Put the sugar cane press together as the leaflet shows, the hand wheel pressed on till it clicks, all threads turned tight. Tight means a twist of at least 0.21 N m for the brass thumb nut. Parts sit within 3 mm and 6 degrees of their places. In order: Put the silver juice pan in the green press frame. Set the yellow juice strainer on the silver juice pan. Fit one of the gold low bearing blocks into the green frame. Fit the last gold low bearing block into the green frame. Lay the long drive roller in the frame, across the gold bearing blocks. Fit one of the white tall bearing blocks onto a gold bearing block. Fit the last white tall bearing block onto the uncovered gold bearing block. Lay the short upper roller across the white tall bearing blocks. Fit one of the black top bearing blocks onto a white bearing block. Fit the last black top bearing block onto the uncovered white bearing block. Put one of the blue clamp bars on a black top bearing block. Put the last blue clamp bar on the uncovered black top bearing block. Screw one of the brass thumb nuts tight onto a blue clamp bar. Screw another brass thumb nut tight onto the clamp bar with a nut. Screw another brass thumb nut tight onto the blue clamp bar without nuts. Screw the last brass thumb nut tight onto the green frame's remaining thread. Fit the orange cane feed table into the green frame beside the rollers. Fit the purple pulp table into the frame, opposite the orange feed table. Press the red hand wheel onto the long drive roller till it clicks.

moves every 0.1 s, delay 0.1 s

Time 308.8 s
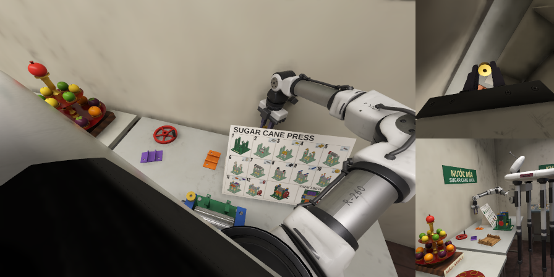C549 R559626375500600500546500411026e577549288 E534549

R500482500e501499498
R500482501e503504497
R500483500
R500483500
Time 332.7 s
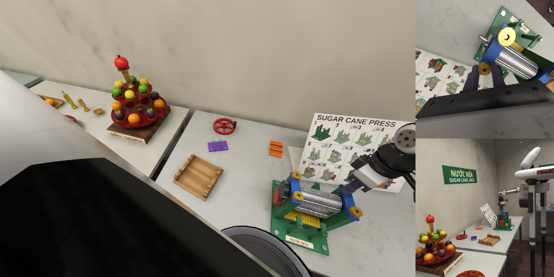C549 R602616300501600501410501457026e583550211 E534549

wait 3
R501498499
hold
hold
R500498500500500500510
R500498500500500500508
hold
hold
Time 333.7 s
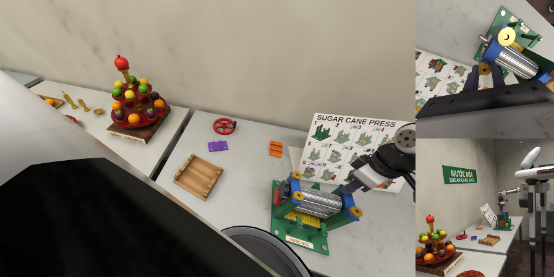C549 R602616300501600501409501457033e583550210 E534549

hold
hold
R500501500500487500500e500501499
R500500500500463500500
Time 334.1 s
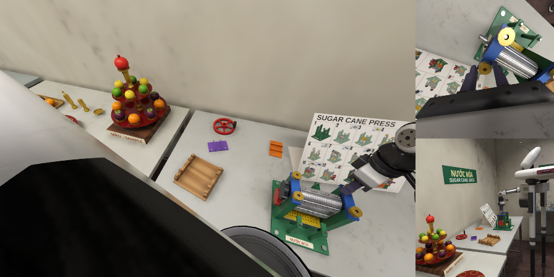C549 R602615300501600501410501457034e583550210 E534549

R500500500500445500500e503513498
R500500500500439500500
R500500500500438500500e503513498
R500500500500438500500
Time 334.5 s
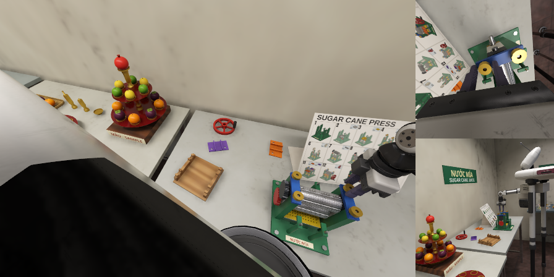C549 R602615299501600501463502407034e584554210 E534549

R500500500500438500500e503512501
R500501500500438500500
R500500500500438499500e502510501
R500500500500438499500
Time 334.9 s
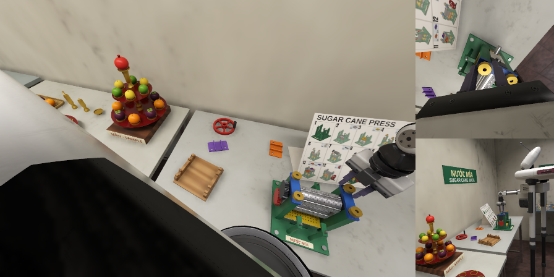C549 R602615299500600502548501412034e585560209 E534549

R500500500500438499500e502509502
R500501500499438500500
R500500500499438500500e502509502
R500500500500438500500e501508500
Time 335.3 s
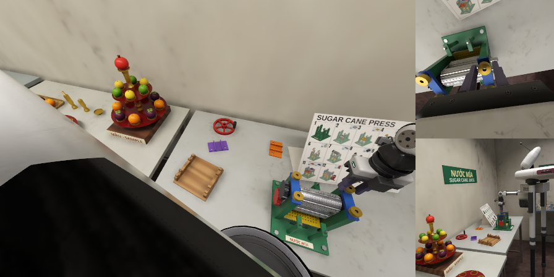C549 R602616299501600501598499480034e586564210 E534549

R500500500500438500500
R500500500500438500500e501507501
R500500500500438500500
R500500500500438499500e501507501
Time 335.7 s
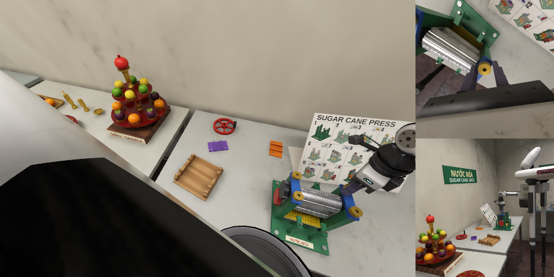C549 R602615299500600501578499562034e587567210 E534549

R499500500500438499500
R500500500500437499500e501506502
R500500500500438500500
R500500500500438500500e500503500
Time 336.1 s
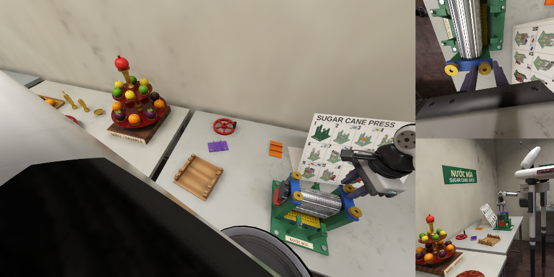C549 R602616299501600501502498600034e587571210 E534549

R500500500500438500500
R500500500499438499500e501505502
R500500500500451500466
R500500500500474500500
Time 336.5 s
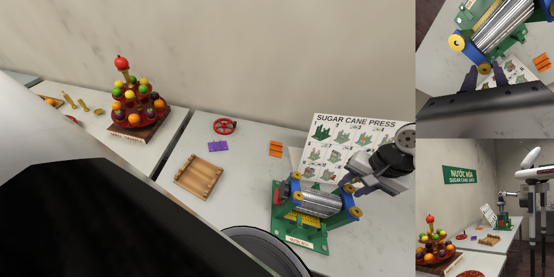C549 R602616299501600501426500567034e587573211 E534549

R500500500500492500500
hold
hold
hold
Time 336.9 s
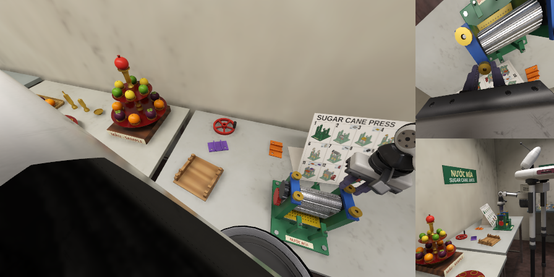C549 R602616299501600501418500557026e587574211 E534549

R500500500500513500500e500497500
R500500500500536500500e499494499
R500500500500555500500
R500500500500562500500e499493498
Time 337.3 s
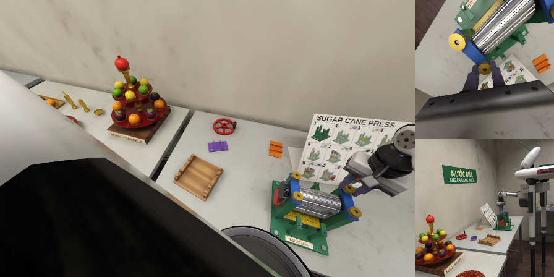C549 R602615300501600501439500580026e587572211 E534549

R500500500500562500500
R500500500501562500500e499493498
R500500500501562500500
R500500500501562500500e499493499
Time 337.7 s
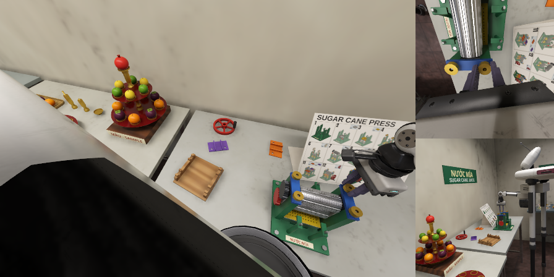C549 R602615299501600501522499598026e587570210 E534549

R500500500501562500500
R500500500501563500500e498491497
R500500500501563500500
R500500500501562500500e498491498
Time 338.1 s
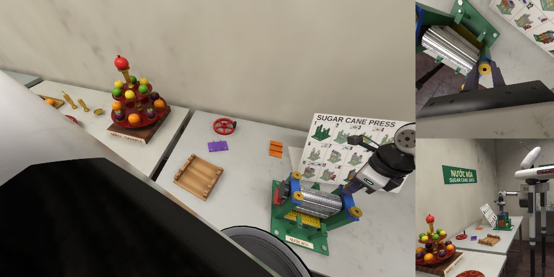C549 R602615299501600501589499546026e587568210 E534549

R500500500501562500500
R500500500501562500500e498490499
R500500500500562500500
R500500500500562500500e498488499
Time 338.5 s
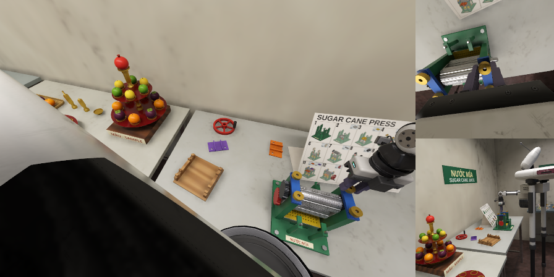C549 R602615299501600501592500461026e586564210 E534549

R500500500500562500500
R500500500500562500500e498488500
R500500500500563500500
R501500500500563500500e497486500
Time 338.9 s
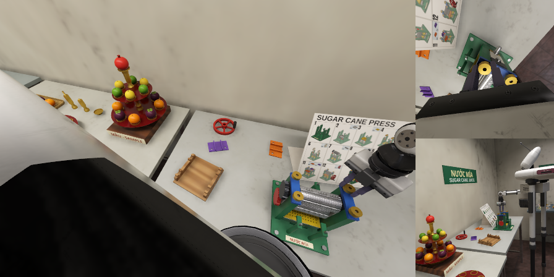C549 R602616299501600501530501405026e585560210 E534549

R501500500501562500500
R501500500501562500500e496485500
R501500500501562500500
R501500500501562500500e496485501
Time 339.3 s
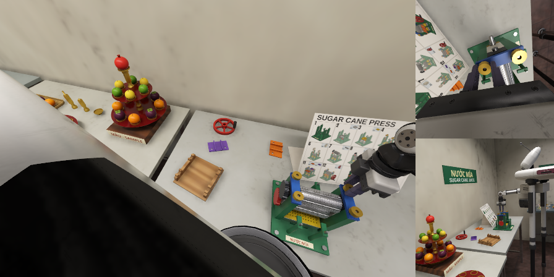C549 R602616299501600501446501416026e584554210 E534549

R501500500500549500500
R501500500500526500500
hold
R501500499500501500500
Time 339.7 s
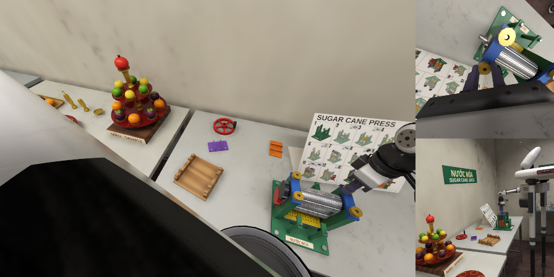C549 R602616300501600501410501457026e583550211 E534549

hold
R501500500500500500510
R501500500500500500508
hold
hold
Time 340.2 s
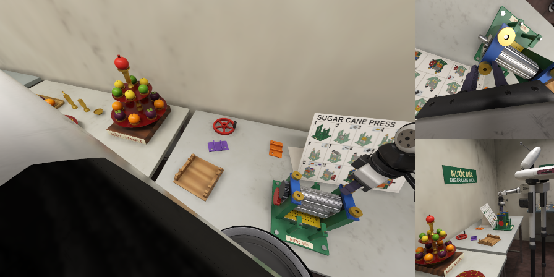C549 R602616300501600501409501458036e583550211 E534549

R499500500500486500500
R499500500500464500500e502508498
R500500500500446500500
R500500500500440500500e503513498
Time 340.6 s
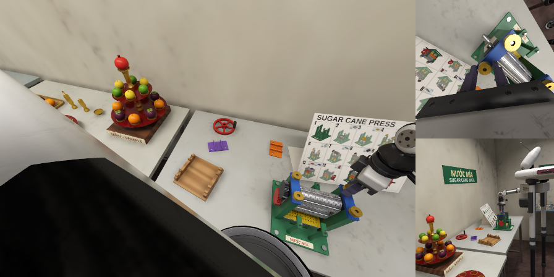C549 R602616299501600501427501432034e584552210 E534549

R500500500500439500500
R500500500500439499500e502512498
R500500500500439500500
R500500500500439500500e502510500
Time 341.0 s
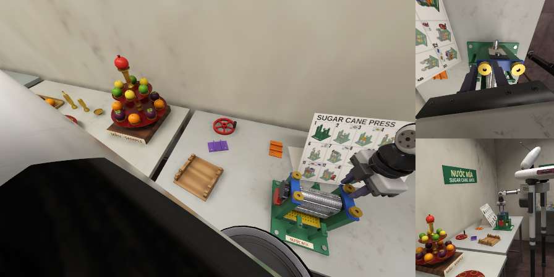C549 R602616299501600502504501400034e585557210 E534549

R500500501500439500500
R500500500500439499500e502509502
R500500500500439499500
R500500500499439500500e502509501
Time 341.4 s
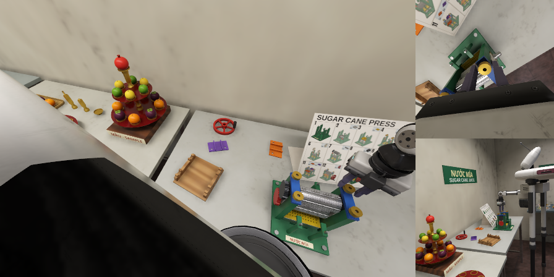C549 R602616299501600502578500438034e586562209 E534549

R500500500499439500500
R500500500500439500500e501506501
R500501500500439500500
R500500500500439500500
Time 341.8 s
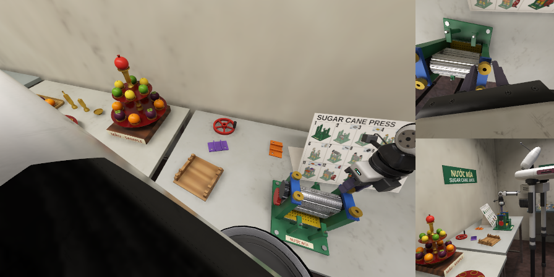C549 R602615299501600502598499518034e586566210 E534549

R500500500500439499500e501508501
R500500500500439499500
R500500500500439500500e501505502
R500500500500439500500
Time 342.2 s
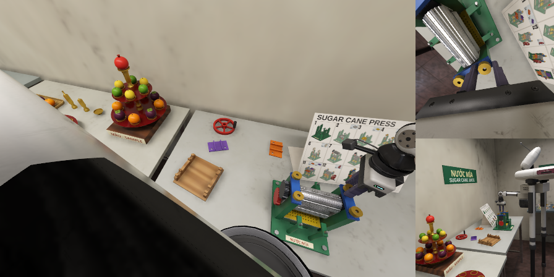C549 R602615299501600502551498586034e587569210 E534549

R500500500500439500500e501505502
R499500500500439499500
R500500500500452500466e500501500
R500501500500475500500
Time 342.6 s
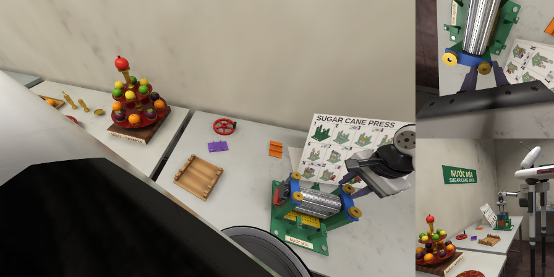C549 R602616300501600502469499595034e587573210 E534549

hold
hold
R500499500500500500500
hold
R500499500500512500500
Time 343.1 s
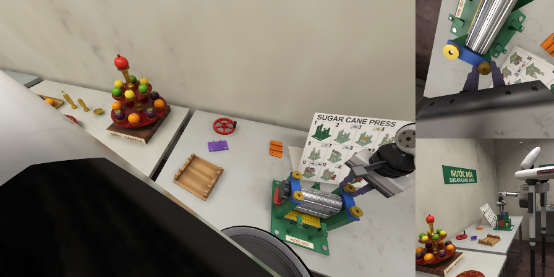C549 R602615299501600501457499590026e587571210 E534549

R500499500500534500500
R500499500500551500500e500496501
R500499500500557500500
R500499500500558500500e499492498
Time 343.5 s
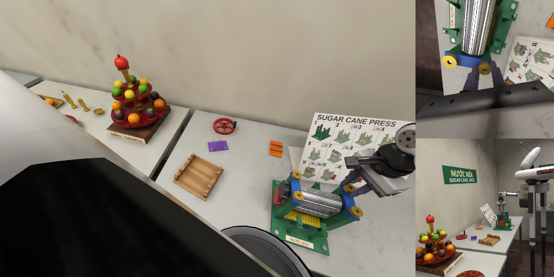C549 R602616299501600501496499600026e587571210 E534549

R500499500500559500500
R500499500500559500500e499491499
R500499500500558500500
R500499500500558500500e499492499
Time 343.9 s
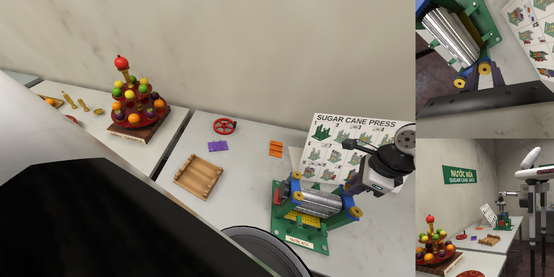C549 R602616299501600501570498571026e587569210 E534549

R500499500500558500500e499491500
R500499500501558500500
R500499500501558500500e498491498
R500499500501559500500
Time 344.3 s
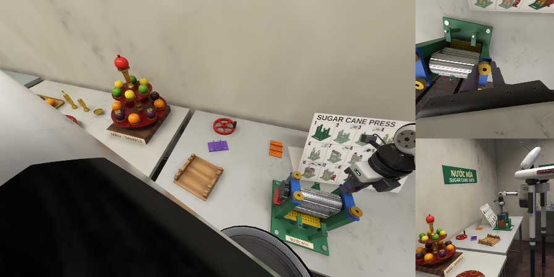C549 R602616299501600501600499498026e586566210 E534549

R500499500500559500500e498488499
R500499500500558500500
R500499500501558500500e498489500
R500499500501558500500
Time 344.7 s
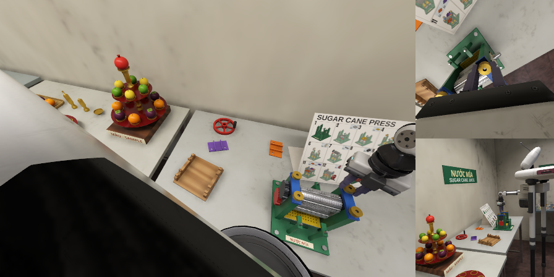C549 R602616299501600501567500426026e586562210 E534549

R501499500501558500500e498489501
R501499500501558500500
R501499500501559500500e497487501
R501499500501554500500
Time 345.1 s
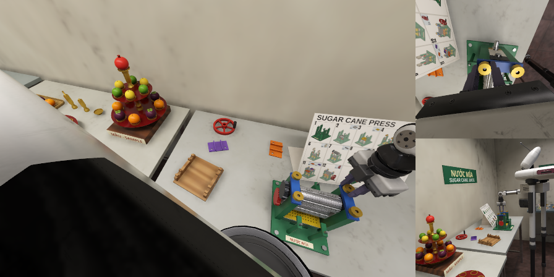C549 R602616299501600501492501400026e585558210 E534549

R501499500501546500500e497488500
R501499500501537500500
R501499500501529500500
R501499500500523500500
